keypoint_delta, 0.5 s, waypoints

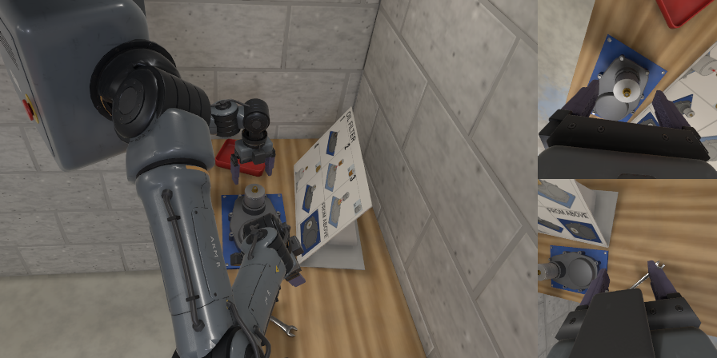R 112 845 594, 36 89 30, 36 16 -92, 70. L 13 879 933, 0 100 0, 91 0 41, 94. Base. Camera 1879, 5 69 72, 100 -7 0

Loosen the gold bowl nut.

R397522514469537448429513435 L503505497462499486538499513 B500500500
